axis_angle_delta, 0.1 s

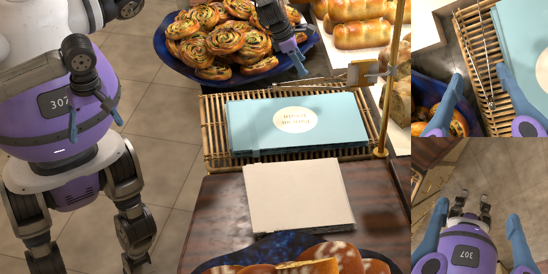R 445 16 305, 0 0 -100, 0 -100 0, 100. L 247 722 97, 19 37 -91, 89 -46 0, 58. Camera 1673 -258 1324, -69 31 -66, 46 88 -7

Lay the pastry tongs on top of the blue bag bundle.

right position: 0.0 0.0 0.0
left position: 0.5 0.7 -4.1; rotation: 0.37 -0.26 0.89 1.1
